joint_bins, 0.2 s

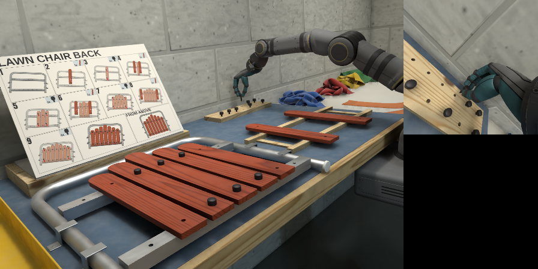R joints -4 50 -13 44 15 44 -7, 719 -2 69, 11 0 -99, 99 -1 11, 8, tips 13 29 104, 20 50 105, 5 50 104. Torso joints 427. Base. Camera -167 1004 289, 73 -63 -27, -67 -73 -10

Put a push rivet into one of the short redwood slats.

120 112 125 146 124 126 132 0 128 128 128 128 128 128 128 128 128 128 128 128 128
